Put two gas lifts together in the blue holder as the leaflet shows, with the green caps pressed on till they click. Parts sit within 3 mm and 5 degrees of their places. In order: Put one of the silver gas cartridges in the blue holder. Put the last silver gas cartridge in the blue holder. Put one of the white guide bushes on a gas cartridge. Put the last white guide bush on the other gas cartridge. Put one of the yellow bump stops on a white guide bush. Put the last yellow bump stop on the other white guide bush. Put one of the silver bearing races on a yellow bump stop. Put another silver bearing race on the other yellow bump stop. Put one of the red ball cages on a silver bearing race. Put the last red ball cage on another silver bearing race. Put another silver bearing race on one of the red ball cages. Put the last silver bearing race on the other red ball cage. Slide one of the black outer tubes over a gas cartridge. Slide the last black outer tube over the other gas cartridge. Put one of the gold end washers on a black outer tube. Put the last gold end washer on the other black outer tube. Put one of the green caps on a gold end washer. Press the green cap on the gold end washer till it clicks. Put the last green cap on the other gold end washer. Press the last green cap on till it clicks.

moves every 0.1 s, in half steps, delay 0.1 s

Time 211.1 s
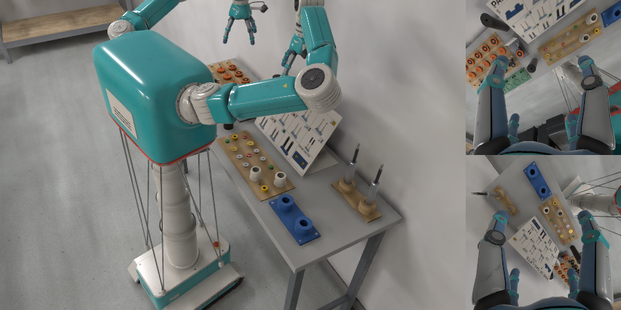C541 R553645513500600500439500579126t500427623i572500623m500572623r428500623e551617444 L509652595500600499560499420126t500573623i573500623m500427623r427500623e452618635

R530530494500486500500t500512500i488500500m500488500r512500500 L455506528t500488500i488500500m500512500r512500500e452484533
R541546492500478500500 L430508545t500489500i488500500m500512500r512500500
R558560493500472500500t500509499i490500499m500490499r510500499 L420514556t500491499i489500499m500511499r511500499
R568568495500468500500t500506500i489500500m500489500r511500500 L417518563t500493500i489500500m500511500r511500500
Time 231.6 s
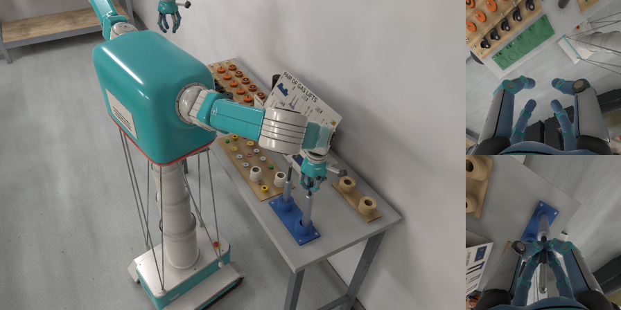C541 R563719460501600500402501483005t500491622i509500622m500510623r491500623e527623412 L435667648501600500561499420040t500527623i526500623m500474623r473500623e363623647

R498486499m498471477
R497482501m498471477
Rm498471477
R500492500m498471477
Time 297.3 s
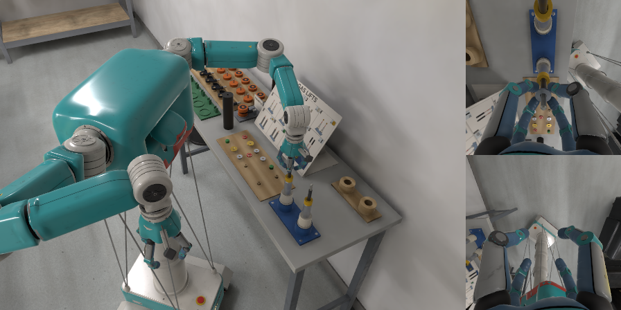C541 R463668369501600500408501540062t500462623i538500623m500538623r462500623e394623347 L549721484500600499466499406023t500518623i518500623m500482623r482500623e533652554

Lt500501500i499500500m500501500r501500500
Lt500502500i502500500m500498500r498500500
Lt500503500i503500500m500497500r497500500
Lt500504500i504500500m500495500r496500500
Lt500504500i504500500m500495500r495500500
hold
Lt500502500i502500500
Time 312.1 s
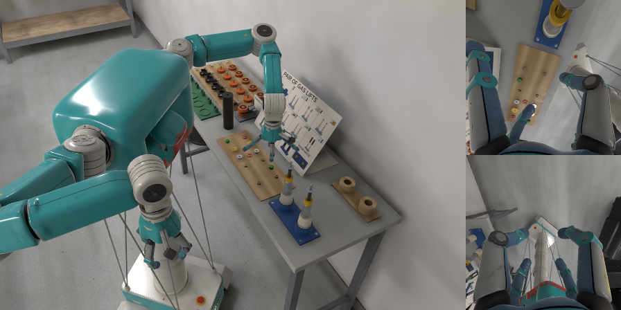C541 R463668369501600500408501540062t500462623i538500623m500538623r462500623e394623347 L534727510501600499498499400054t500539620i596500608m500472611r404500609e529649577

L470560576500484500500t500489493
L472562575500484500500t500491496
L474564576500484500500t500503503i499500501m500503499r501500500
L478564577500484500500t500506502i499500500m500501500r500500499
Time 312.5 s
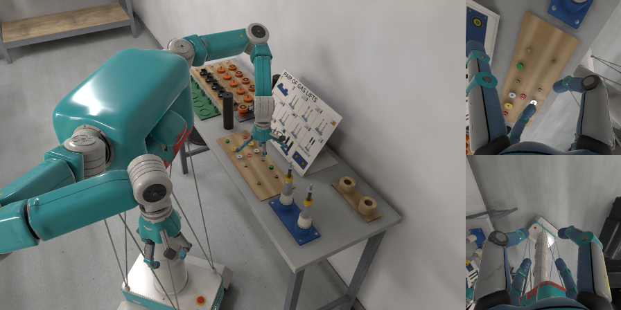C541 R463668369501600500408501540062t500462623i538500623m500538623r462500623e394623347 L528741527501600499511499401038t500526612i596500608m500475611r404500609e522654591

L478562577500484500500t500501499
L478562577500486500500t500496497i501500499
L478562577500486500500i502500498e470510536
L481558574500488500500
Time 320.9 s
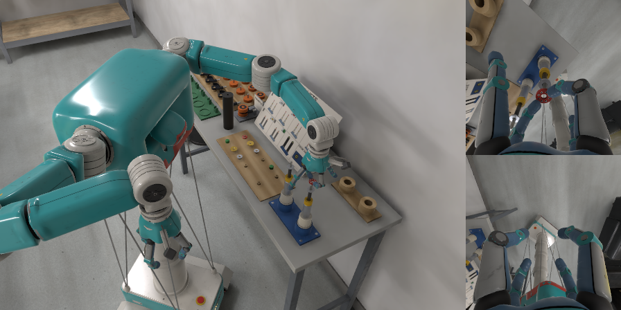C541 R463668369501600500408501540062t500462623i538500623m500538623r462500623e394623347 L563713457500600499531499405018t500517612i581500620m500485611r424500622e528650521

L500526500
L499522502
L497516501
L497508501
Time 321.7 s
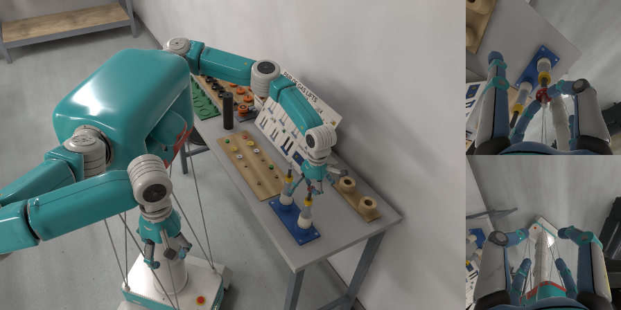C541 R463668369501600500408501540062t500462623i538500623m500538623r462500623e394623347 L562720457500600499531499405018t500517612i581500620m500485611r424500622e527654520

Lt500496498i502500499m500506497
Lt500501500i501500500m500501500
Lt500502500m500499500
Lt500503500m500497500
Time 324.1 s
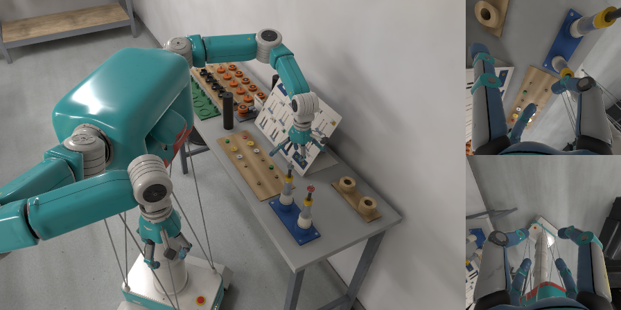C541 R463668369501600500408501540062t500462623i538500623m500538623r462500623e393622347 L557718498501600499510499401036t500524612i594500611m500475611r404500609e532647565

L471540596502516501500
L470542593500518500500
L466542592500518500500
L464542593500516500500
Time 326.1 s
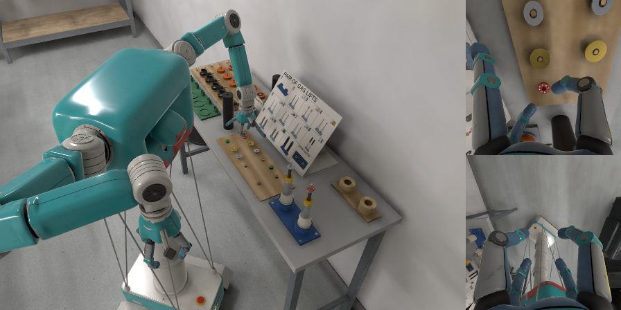C541 R463668369501600500408501540062t500462623i538500623m500538623r462500623e393622347 L516767589500600499454499411036t500524612i594500611m500475611r404500609e495650618

hold
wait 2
L500498500
hold
hold
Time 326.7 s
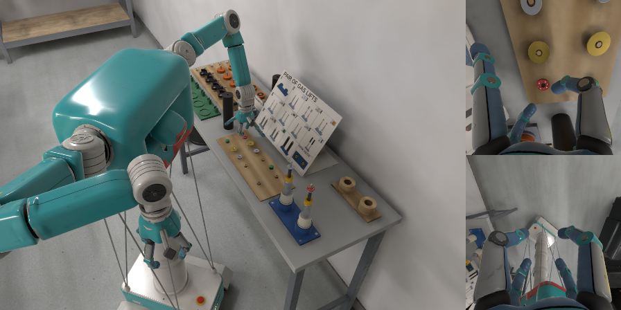C541 R463668369501600500408501540062t500462623i538500623m500538623r462500623e393622347 L515768591500600499454499411036t500524612i594500611m500475611r404500609e495650619

L501512498
L501528498
L500532500
L502528501
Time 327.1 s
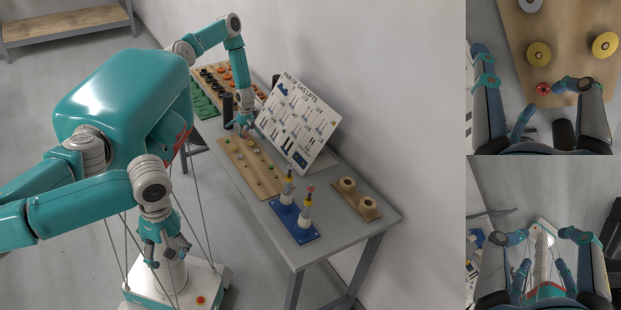C541 R463668369501600500408501540062t500462623i538500623m500538623r462500623e393622347 L515772590500600499455499411036t500524612i594500611m500475611r404500609e496653618

L500520500
L498514499
L500506500
hold
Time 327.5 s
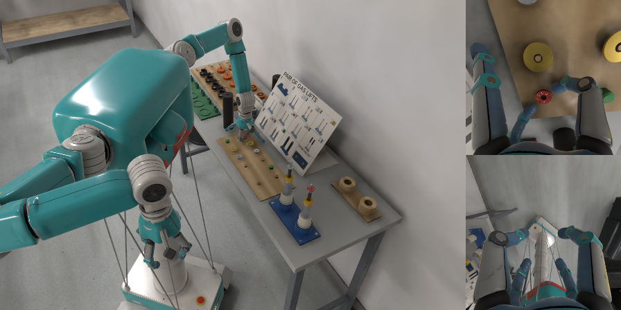C541 R463668369501600500408501540062t500462623i538500623m500538623r462500623e393622347 L515777590500600499455499411036t500524612i594500611m500475611r404500609e497657617

hold
Lt500495500i503500497m500505500
L499498502
Lm500505500
Lt500496500m500505500
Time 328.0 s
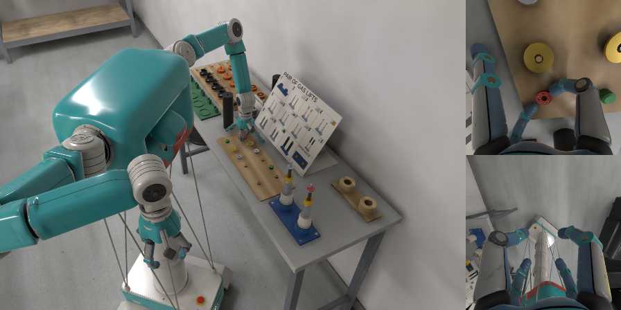C541 R463668369501600500408501540062t500462623i538500623m500538623r462500623e393622347 L516777590500600499455499411028t500520612i593500611m500479611r404500609e498657617

Li503500497m500505500
Lt500496500m500505500
Lt500496499m500506499
Lt500500499m500501499
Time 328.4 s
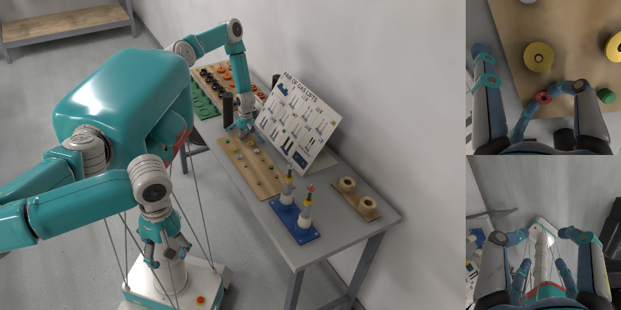C541 R463668369501600500408501540062t500462623i538500623m500538623r462500623e393622347 L516777591500600499455499411020t500517612i593500611m500483612r404500609e497657617

Lt500498497i502500498m500505496r501500501
Lt500496497i499500500m500507495r503500503
Lt500497498i499500501m500505497
Lt500497498m500505497r505500504
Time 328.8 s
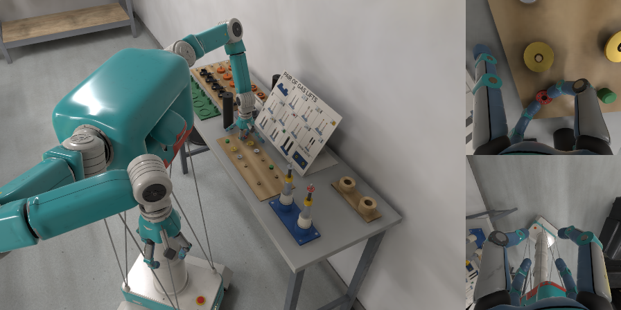C541 R463668369501600500408501540062t500462623i538500623m500538623r462500623e393622347 L516777591500600499455499411019t500517611i591500613m500485610r405500610e497657617

Lt500496498i499500500m500506497r505500504
Li499500501m500507496r505500504
Lt500495497i498500502m500508496r505500504
Li495500504m500509495r506500504
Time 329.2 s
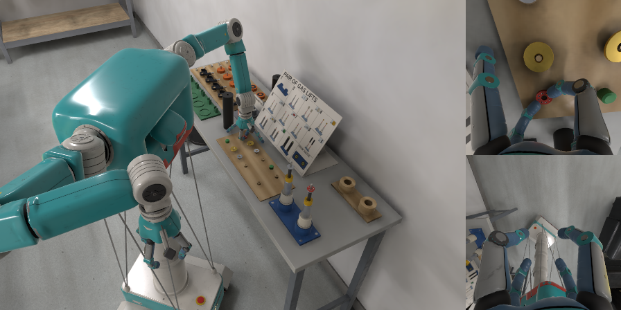C541 R463668369501600500408501540062t500462623i538500623m500538623r462500623e393622347 L515777591500600499455499411019t500517611i590500614m500484611r410500614e497657617

L500490500t500494496i496500503m500510494r506500504
L499480497
L500464494t500493496m500510494r505500503
L503448486
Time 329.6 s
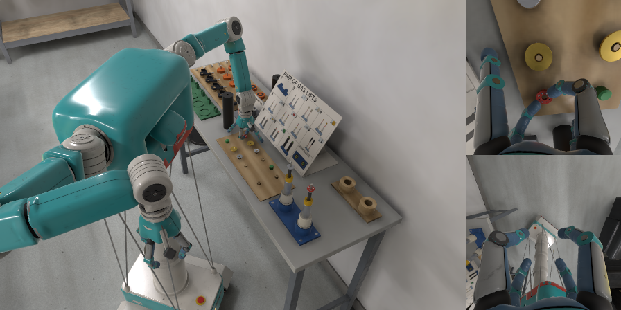C541 R463668369501600500408501540062t500462623i538500623m500538623r462500623e393622347 L515774590500600499454499411018t500517611i586500617m500485611r416500618e497656617

L511436464e498462499
L520430439i499500501r503500501e509464493
L523434425
L523440419r503500501
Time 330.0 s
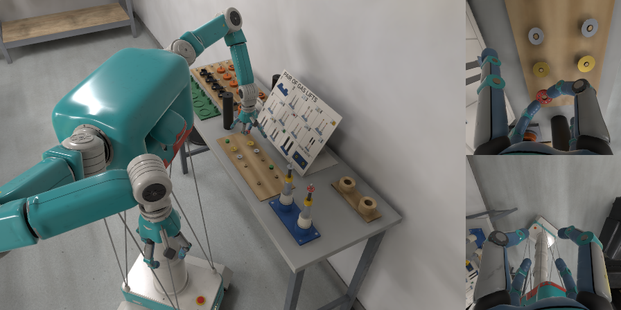C541 R463668369501600500408501540062t500462623i538500623m500538623r462500623e393622347 L519760581501600499454499411018t500516611i585500617m500485611r420500620e497648617

L527444416r504500502
L527448414
L527448414
L526448412
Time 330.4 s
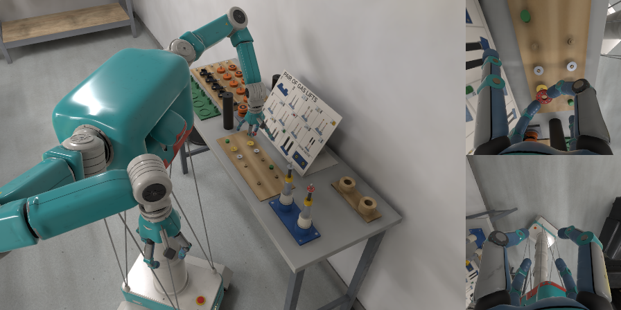C541 R463668369501600500408501540062t500462623i538500623m500538623r462500623e393622347 L524749562500600499454499411018t500516611i585500618m500485611r424500622e502646613

L526448412
L528448412
L528448412
Re502500501 L527448414e549494443
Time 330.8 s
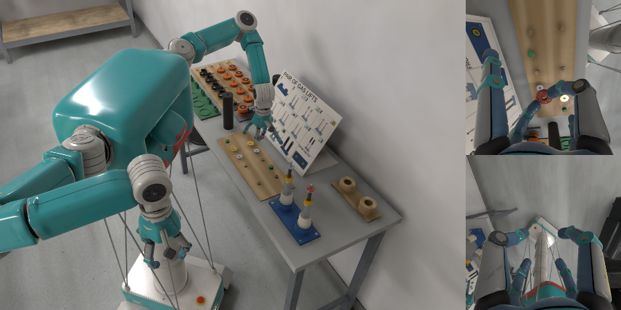C541 R463668369501600500408501540062t500462623i538500623m500538623r462500623e393622347 L531737543500600499454499411018t500516611i585500618m500485611r425500622e511647605

L527448414
L525448413
L525448413
L527448414
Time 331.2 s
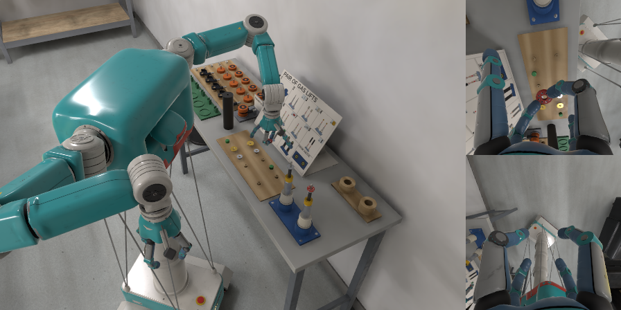C541 R463668369501600500408501540062t500462623i538500623m500538623r462500623e393622347 L536727524500600499454499411018t500516611i585500618m500485611r425500622e521646592

L527448414
L528450412
L529456410
L529460410
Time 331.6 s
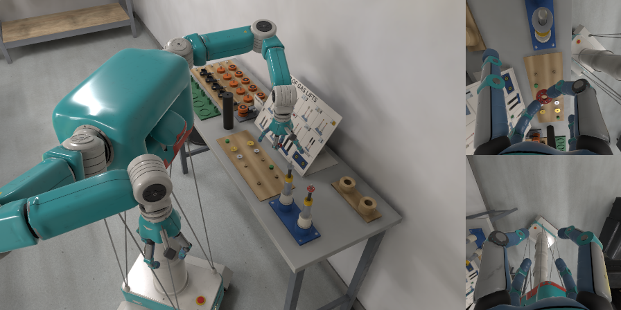C541 R463668369501600500408501540062t500462623i538500623m500538623r462500623e393622347 L543716504500600499454499411018t500516611i585500618m500485611r425500622e529644576

L526466418
L524474428
L517484447
L511490466
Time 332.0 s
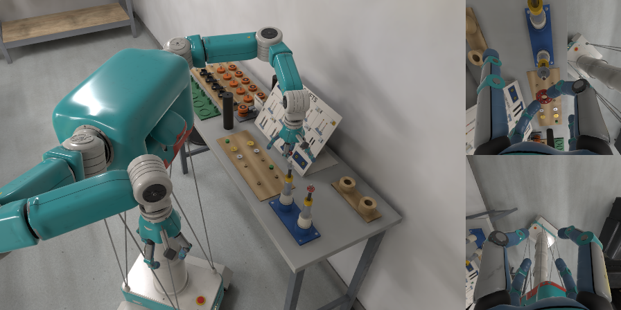C541 R463668369501600500408501540062t500462623i538500623m500538623r462500623e393622347 L549710487500600499454499411018t500516611i585500618m500485611r425500622e533644559

L506494483
L503496492
hold
hold
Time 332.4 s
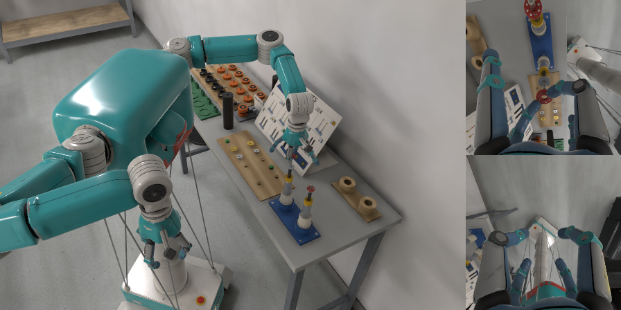C541 R463668369501600500408501540062t500462623i538500623m500538623r462500623e393622347 L550709484500600499454499411018t500516611i585500618m500485611r425500622e533644554

hold
hold
hold
L497512501
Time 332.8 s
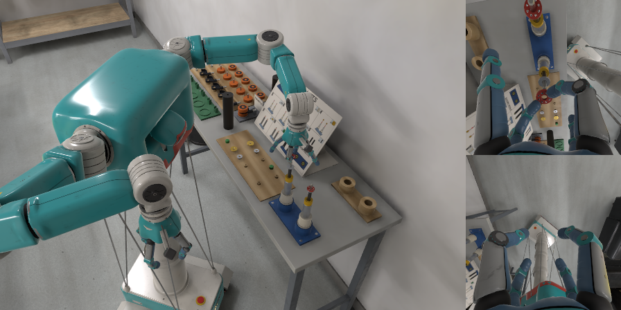C541 R463668369501600500408501540062t500462623i538500623m500538623r462500623e393622347 L550709484500600499454499411018t500516611i585500618m500485611r425500622e533644554

L497524501
L497526501e501510498
Re501504498 L499522502e501506496
L497524501
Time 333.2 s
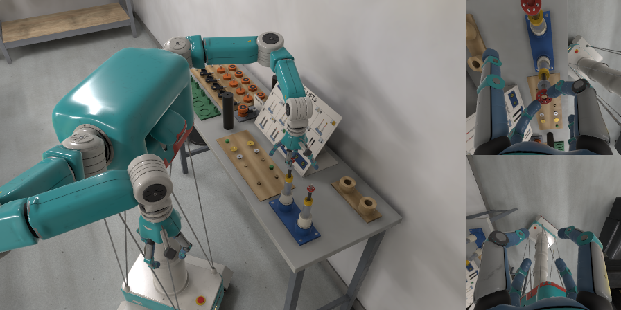C541 R463667369501600500408501540062t500462623i538500623m500538623r462500623e393622347 L550714484500600499454499411018t500516611i585500618m500485611r425500622e533646554

L497526501
L500522500
L500518500
hold
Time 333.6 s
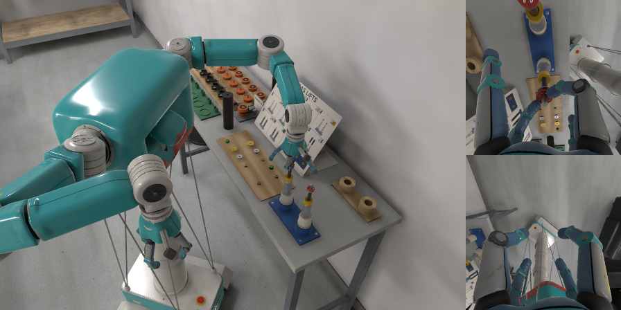C541 R463668369501600500408501540062t500462623i538500623m500538623r462500623e394623347 L550720484500600499454499411018t500516611i585500618m500485611r425500622e533648553

L497500501
hold
hold
hold
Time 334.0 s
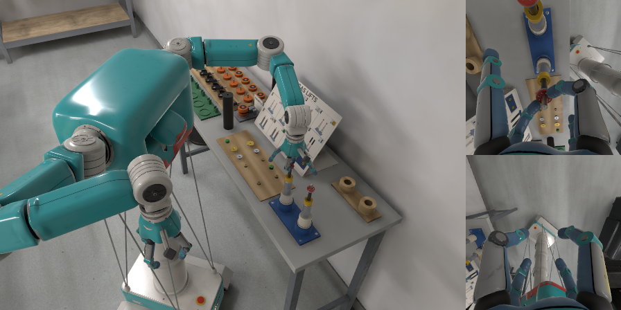C541 R463668369501600500408501540062t500462623i538500623m500538623r462500623e394623347 L550721484500600499454499411018t500516611i585500618m500485611r425500622e533649553

Lt500497498m500506497
Lt500499500m500501500
Lt500502500m500498500
Lt500503500m500497500
Lt500505500m500495500
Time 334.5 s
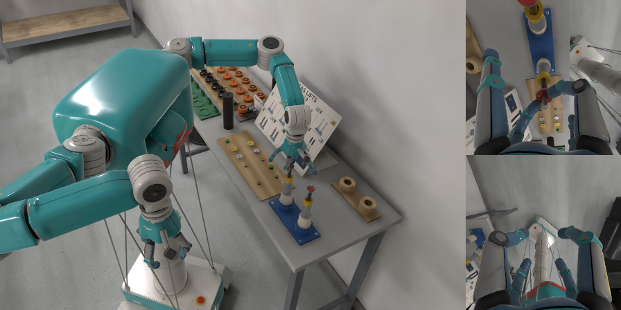C541 R463668369501600500408501540062t500462623i538500623m500538623r462500623e394623347 L550721484500600499454499411019t500516611i585500618m500485611r425500622e533649553

Lt500507500i504500497m500492500r492500496
Lt500505500i506500496r487500493
Lr486500492
Li506500495r489500493
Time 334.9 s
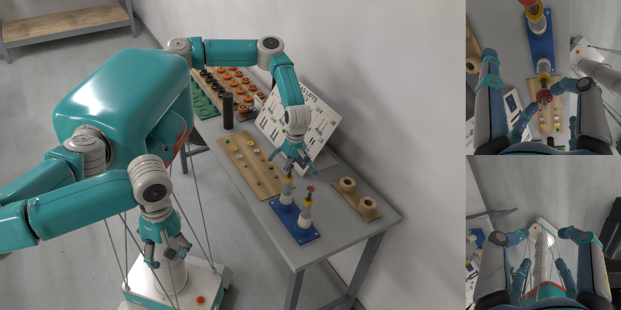C541 R463668369501600500408501540062t500462623i538500623m500538623r462500623e394623347 L550721484500600499454499411032t500523611i587500616m500478611r419500620e533649553

Lr491500493
L500488500r493500494
L500470500r495500495
L497460501
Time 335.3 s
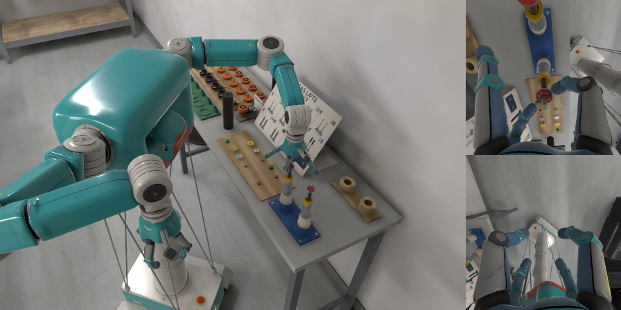C541 R463668369501600500408501540062t500462623i538500623m500538623r462500623e394623347 L550720484500600499454499411035t500524611i590500614m500476611r407500612e533649553

L497460501r498500498
L498470499
Lr499500500
hold
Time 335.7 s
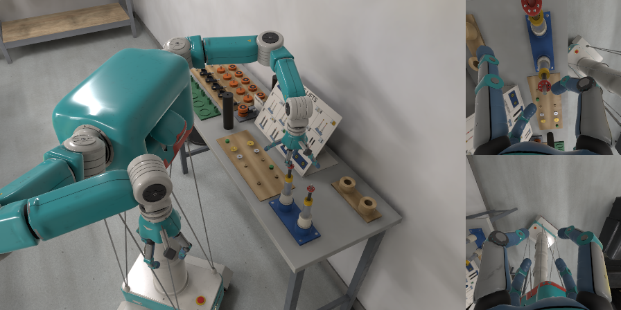C541 R463668369501600500408501540062t500462623i538500623m500538623r462500623e394623347 L550713484500600499454499411035t500524611i590500614m500476611r404500609e533645554

hold
Lt500502502i503500498m500498502r502500501
Lt500512508i498500501m500488509r507500505
Lt500529514i490500506m500470514r515500510
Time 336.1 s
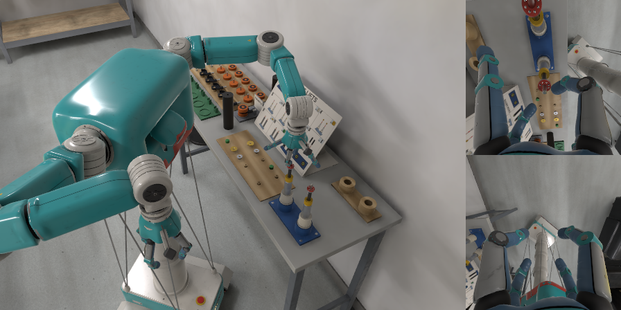C541 R463668369501600500408501540062t500462623i538500623m500538623r462500623e394623347 L550712484500600499454499411035t500524611i590500614m500476611r404500609e533645554

Lt500542511i484500509m500460511r519500512
L497496501i485500507m500463504r518500510
Lt500523499i490500505m500475499
Lt500510498m500488498r506500503
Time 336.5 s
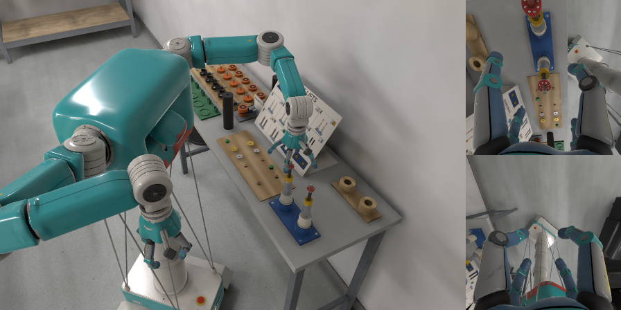C541 R463668369501600500408501540062t500462623i538500623m500538623r462500623e394623347 L550712484500600499454499411110t500563626i577500621m500439625r421500620e533645554

Lt500505498
hold
L495498513t500492500i491500500m500508500r510500501
L488500534t500488500i488500500m500512500r513500501
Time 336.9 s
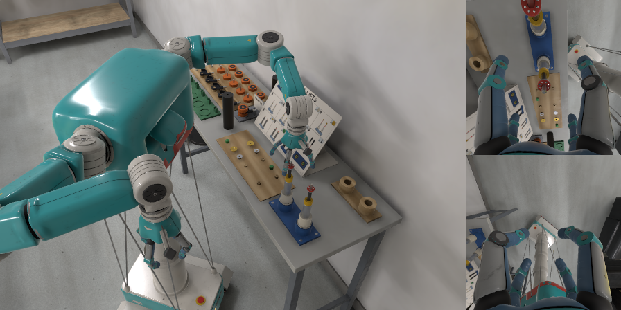C541 R463668369501600500408501540062t500462623i538500623m500538623r462500623e394623347 L550712484500600499454499411126t500572623i573500623m500428623r427500623e533645554

L479508558500498500500t500488500r512500500
L469520578t500491499i490500499m500510499r510500499
L464532587500496500500t500494499i490500499m500510499r510500499
L461540588t500495500i489500500m500511500r511500500
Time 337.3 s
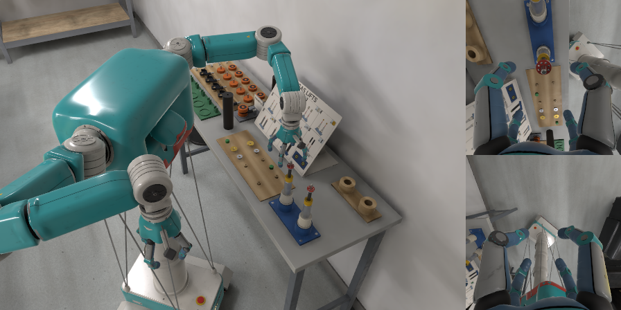C541 R463668369501600500408501540062t500462623i538500623m500538623r462500623e394623347 L546715495500600499455499411106t500559623i560500623m500440624r441500624e532645565

L459548583500496500500t500495500i488500500m500512500r512500500
L458554578500496500500t500494500i488500500m500512500r512500500
L457558576502496501500t500493500i488500500m500512500r512500500
L456558573500496500500t500492500i488500500m500512500r512500500
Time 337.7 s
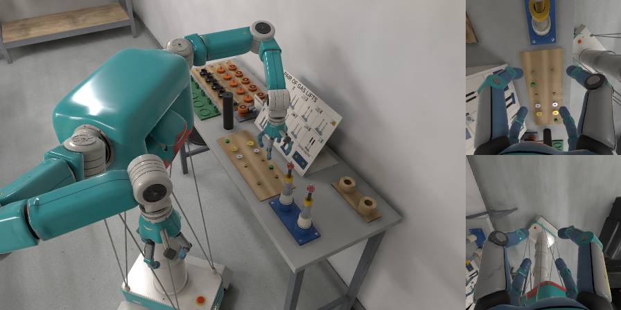C541 R463668369501600500408501540062t500462623i538500623m500538623r462500623e394623347 L537726513500600499458499409086t500553623i547500623m500453623r454500623e527648582

L453560570500494500500t500492500i488500500m500512500r512500500e473514550
L449562569t500492500i488500500m500512500r512500500e472516547
L448562566500496500500t500489500i488500500m500512500r512500500
L448562566500496500500t500488500i495500500m500505500r505500500
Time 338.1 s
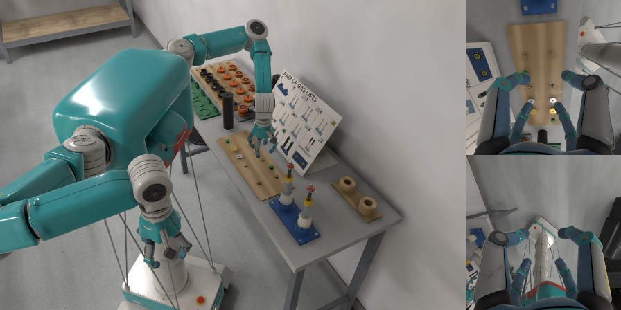C541 R463668369501600500408501540062t500462623i538500623m500538623r462500623e394623347 L527739529500600499461499408064t500543623i534500623m500466623r467500623e521652593

L449562564500496500500t500488500i495500500m500505500r506500500
L448562566500496500500t500488500i496500500m500504500
L451558563500496500500t500498499i493500498m500507498r507500498
L455552558t500498500i498500500m500502500r501500500
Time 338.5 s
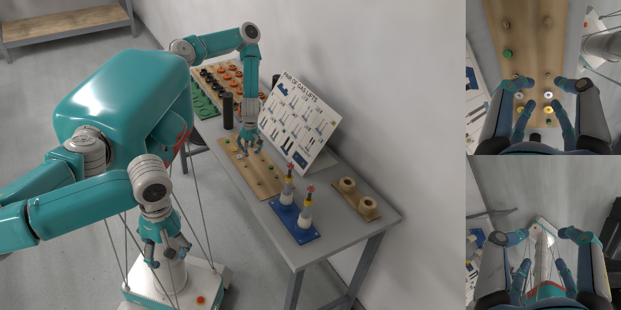C541 R463668369501600500408501540062t500462623i538500623m500538623r462500623e394623347 L516754543500600499464499407043t500530623i527500623m500474623r474500623e513657603

L465542549500498500500t500498499i497500499m500503499r503500499
L476530536t500492498i492500497m500508497r508500497
L488516521t500498500i501500500m500499500r499500500
L495504509t500497500i495500499m500505499r504500499
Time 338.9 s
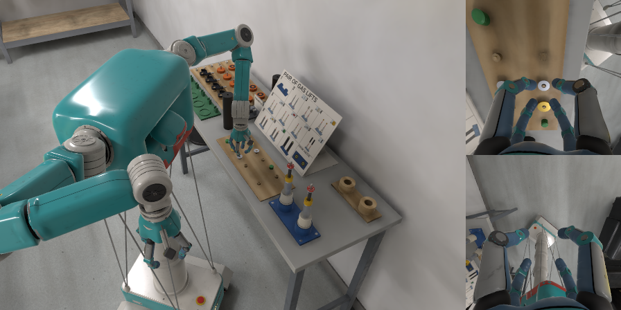C541 R463668369501600500408501540062t500462623i538500623m500538623r462500623e394623347 L508763554500600499465499406034t500526622i522500622m500478622r478500622e507661608

Lt500501501i505500502m500495502r495500502
L498498499502498501500t500500501
hold
hold
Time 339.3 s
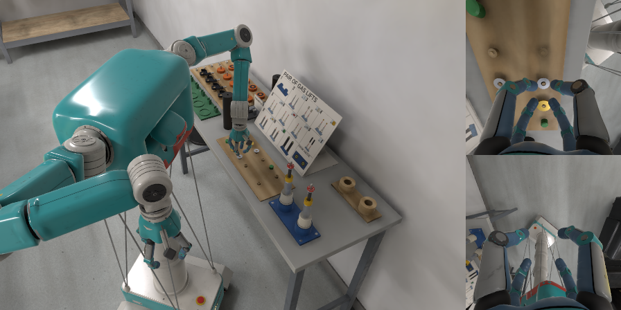C541 R463668369501600500408501540062t500462623i538500623m500538623r462500623e394623347 L508764555500600499466499406033t500524623i522500622m500478623r478500623e507661609

hold
L500512500
L500528500
L500532500
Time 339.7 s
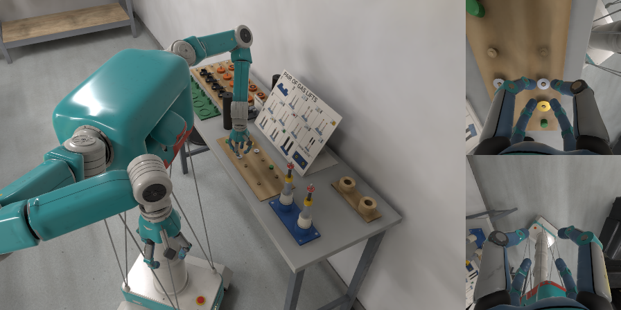C541 R463668369501600500408501540062t500462623i538500623m500538623r462500623e394623347 L508765555500600500466500406035t500524623i524500623m500476623r476500623e507662608

L500530500e507520488
L500524500
L500514500
L498506499
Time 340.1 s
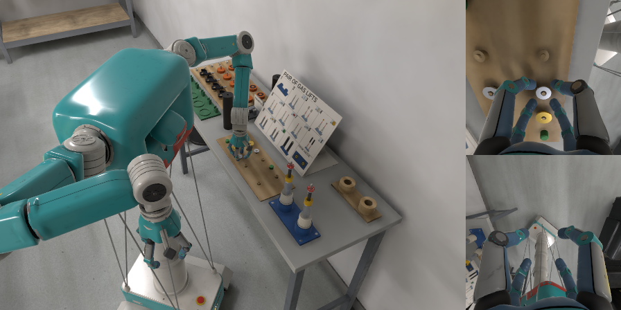C541 R463668369501600500408501540062t500462623i538500623m500538623r462500623e394623347 L508772555500600500466500406035t500524623i524500623m500476623r476500623e508667606

hold
hold
Lt500496500i496500500m500504500r504500500
Lt500495500i495500500m500505500r505500500
L499498502t500495500r505500500
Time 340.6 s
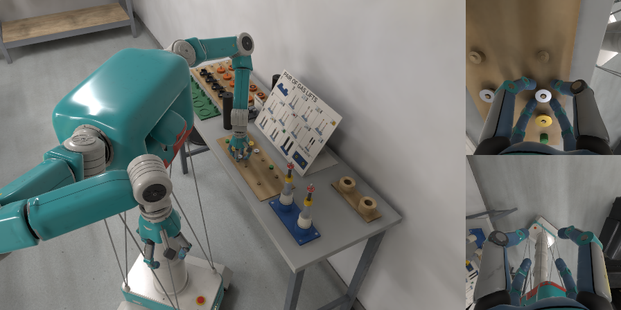C541 R463668369501600500408501540062t500462623i538500623m500538623r462500623e394623347 L508773555500600500466500406034t500524623i524500623m500476623r477500623e508668606

Lt500495500i495500500m500505500r505500500
Lt500497499i496500499m500504499r504500499
Lt500497499i496500499m500504499r504500499
Lt500497499m500504499
